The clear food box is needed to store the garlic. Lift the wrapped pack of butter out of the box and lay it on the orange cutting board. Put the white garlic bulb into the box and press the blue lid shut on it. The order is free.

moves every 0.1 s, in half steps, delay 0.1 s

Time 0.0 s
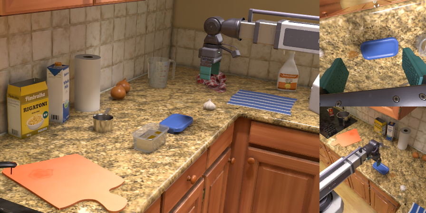C518 R555609672500600500457500410094e578560661

hold
B500504500
B500514500
B500528500
B500542500
B500552500
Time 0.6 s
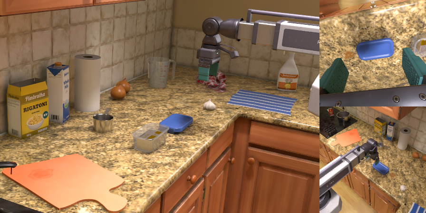C518 R552609665500600500457500410094e576560656

B500560499
B500563499
B500563499
B500560500
B500553500
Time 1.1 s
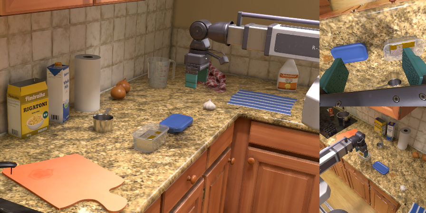C518 R538609636500600500457500410094e562560628

B500543500
B500530500
B500516500
hold
hold
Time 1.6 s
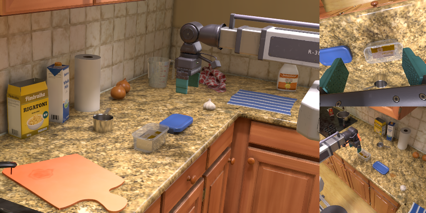C518 R531609621500600500457500410094e553560610

hold
hold
hold
hold
hold
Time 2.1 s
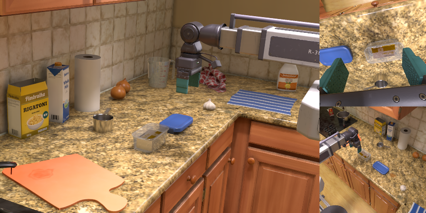C518 R531609621500600500457500410094e554560610

R460500504
R419500509
R394500513
R403500513
R438500507
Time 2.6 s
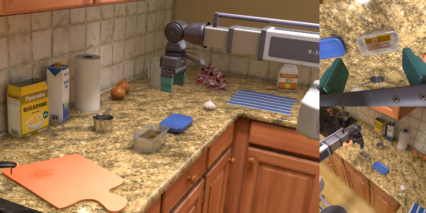C518 R516609623500600500457500410094e541560612

hold
R498500501
hold
hold
hold
hold
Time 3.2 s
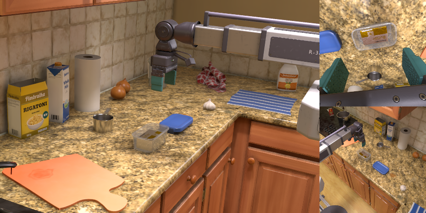C518 R510609624500600500457500410094e533560614

R500508500e500508500
R500520500e500520500
R500534500e500534500
R500548500e500542500
R500560500e500548500
R500564500e500548500
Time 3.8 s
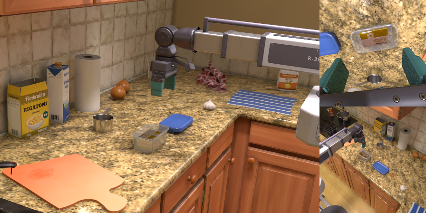C518 R510614624500600500457500410094e533566614

R500560500e500548500
R500560500e500548500
R500560500e500548500
R500562500e500548500
R500562500e500548500
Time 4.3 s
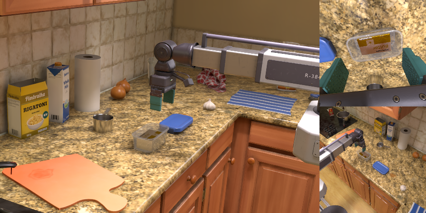C518 R510627624500600500457500410094e533578614

R500560500e500548500
R500560500e500546500
R500554500e500548500
R500542500e500542500
R500524500e500524500
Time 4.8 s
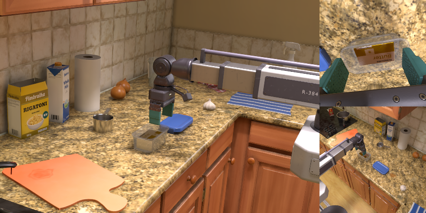C518 R510640624500600500457500410094e533591614

hold
hold
hold
hold
R488500507504500515500
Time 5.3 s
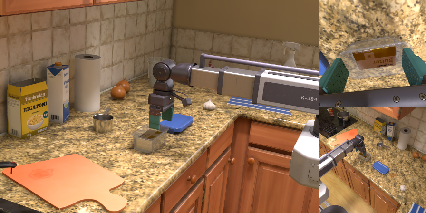C518 R510643624500600500457500410094e533594614

R478496514511500530500
R473492518515502539500
R471486519514502542500
R472480521514500542500
R475478517514500538500
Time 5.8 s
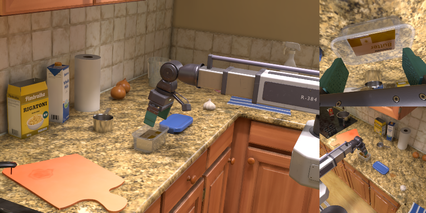C518 R505641628473596509456496410094e540594613

R483484512509500527500
hold
hold
R500498500
hold
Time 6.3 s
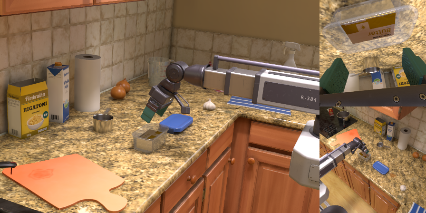C518 R502638630460590514457494410094e544594612

hold
hold
R500510500e500510500
R500526500e500528500
R500546500e498540501
R500556500e496548500
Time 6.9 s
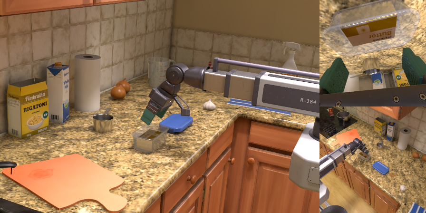C518 R502641629459590514457494410094e544596612

R500558500e496548500
R500552500e500548500
R500540500e502542499
hold
hold
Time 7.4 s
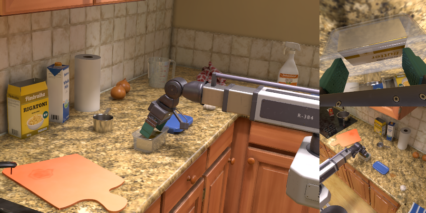C518 R502652629460590514457494410094e544608612

hold
hold
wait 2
R500506500
R500510500
hold
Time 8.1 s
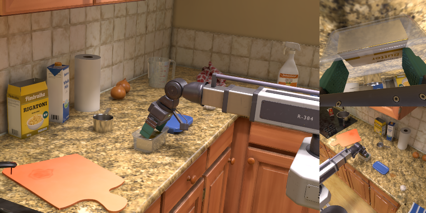C518 R502653629459590514457494410094e544609612

hold
hold
R498504501503500497500
R498504501503500497494
hold
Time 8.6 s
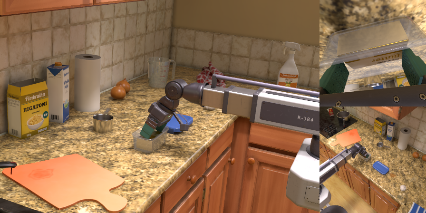C518 R502654629459591512457493410094e544610613

R496504500
hold
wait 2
R496504502505500496505
hold
hold
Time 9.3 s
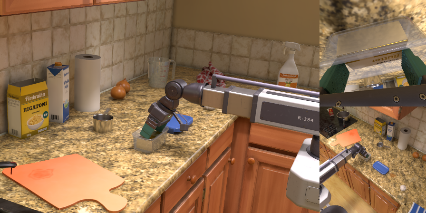C518 R502654629459591511457492410092e544610613

R496498500514500498500
R495494498522500501500
R493492494529498501500
R493492494529498501500
R493494494526498500500
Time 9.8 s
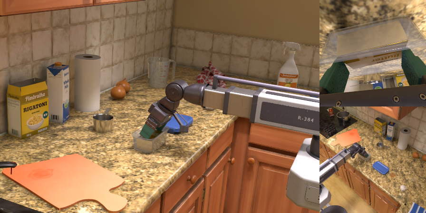C518 R502653628458589519457499410092e545610609

R493494494523498499500
R495496498518498497500
hold
hold
R496498500511500495500
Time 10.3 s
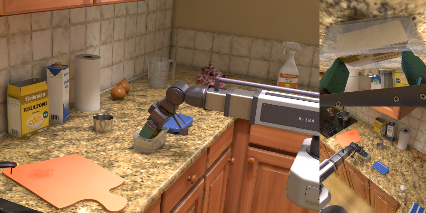C518 R501651627456585529457509410092e546610604

R495496498517500495500
R495494498521498493500
R496494500519498494500
R496494502521498493500
R496494502521498493500
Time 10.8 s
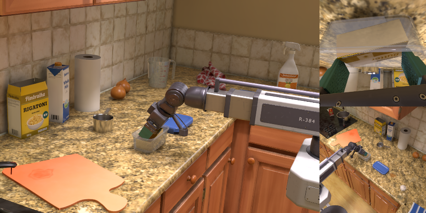C518 R501650626457583535457516411092e545610601

R497494503
hold
R497498503509500496500
hold
hold
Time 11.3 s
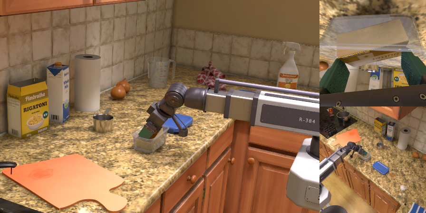C518 R501650626458582540458521412091e545610599

R497496503513500494500
R498494505517500493500
R498494505518500490500
R497494503518500490500
hold
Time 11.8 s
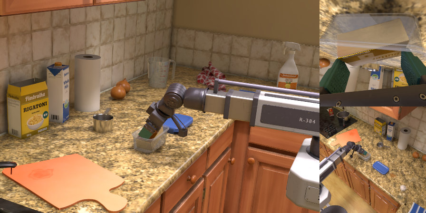C518 R501649626460581544458526413090e544610597

R499496503
hold
hold
R500496504512500493505
R500494504516500491500
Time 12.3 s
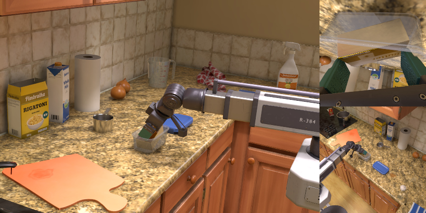C518 R501649626462580547459531414090e543610596

R500494504517500488500
R499494503515500489500
R500496504511500491500
hold
hold
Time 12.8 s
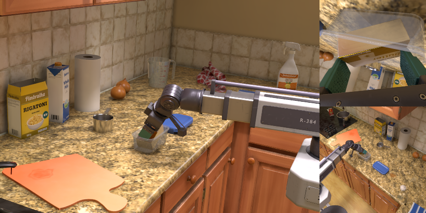C518 R501648626467578553460539417088e541610594

hold
hold
R500496504510500493500
R501494506513502490500
R500494504513502486500
R500496504512504486500
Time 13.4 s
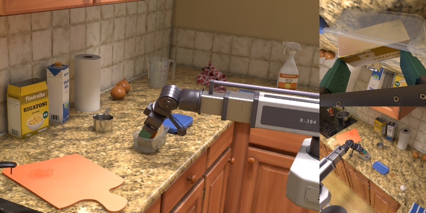C518 R501648626470577556461544419087e540610593

R500496504509504490500
hold
hold
R501498502
hold
R501498502504502494505
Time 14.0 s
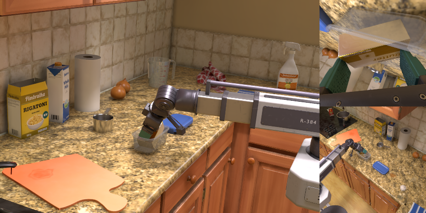C518 R501647627476577559462549421087e537610592

R502498504505504487500
R500500504505506487500
R500498504505504491500
hold
hold
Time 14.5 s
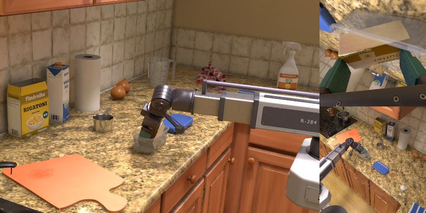C518 R501647627482577561463553423086e534610591

hold
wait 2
R502498510505504491500
R503498512504506485500
R502498510505506487500
hold
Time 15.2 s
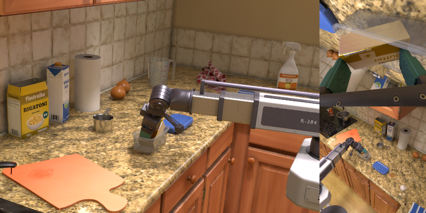C518 R501647628487577563464555425085e532610592

R501498506
hold
hold
R502498510505504491500
R504498514504508485500
R502498514503508486500
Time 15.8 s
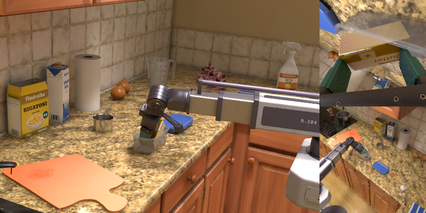C518 R501647628491577564465557426085e530610592

R502498510502506490510
R501498508502504495500
hold
hold
hold
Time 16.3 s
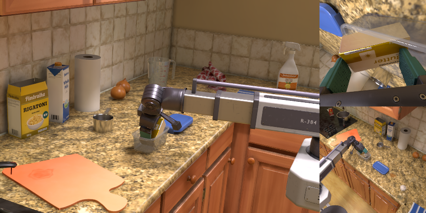C518 R502647630500577564466560428086e526610593

R500498504
hold
hold
hold
hold
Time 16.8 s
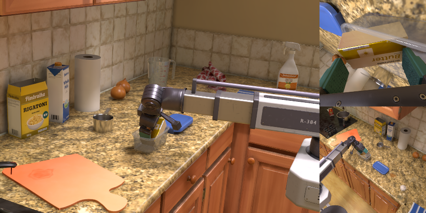C518 R502647630500576565466561428094e526610593

R500498500
R500488500e500488500
R500470500e500470500
R500452500e499456498
R500442500e498452496
R500438500e499452494
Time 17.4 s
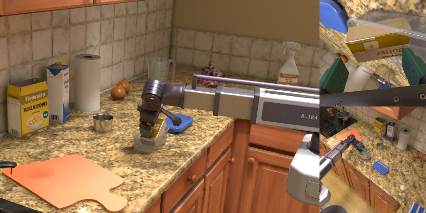C518 R502644630500576565466561428094e526605593

R500440500e500452496
R500444500e499452498
R500454500e500452504
R500472500e500468504
hold
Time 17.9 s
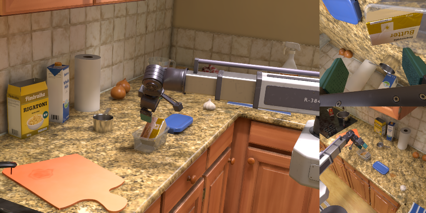C518 R502629630500576565466562429094e526592592

hold
hold
hold
R503504503495516504500
R504510505491530510500
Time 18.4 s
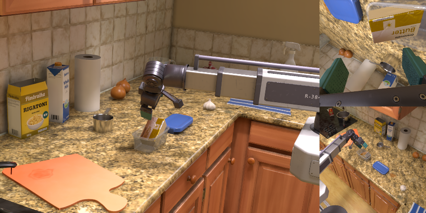C518 R502628630500576565466561428094e526591593

R504514505488538514500
R506514504487538514500
R506514504487536514500
R504514505487536514500
R504514505487538514500
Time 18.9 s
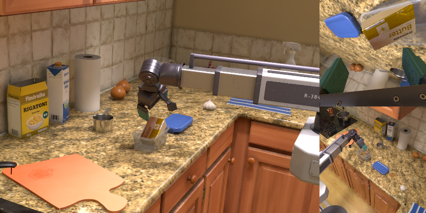C518 R503631631509582556440549437094e523591597

R504514505487538514500
R503514503486538513500
R503512503488538512500
R503512503488536514500
R504512505487536514500
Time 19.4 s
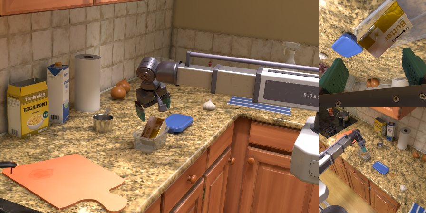C518 R504635632516590542417535457094e521591604

R504512505487538514500
R503510503488538514500
R503510501488536514500
R503508503487536514500
R502508506487538514500
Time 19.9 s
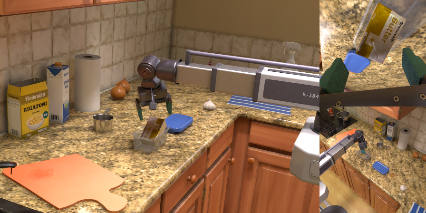C518 R505637633515595527403520484094e521591611

R502508504487538514500
R502508504487538514500
R502506504487536514500
R502504504488536514500
R502502504488536514500
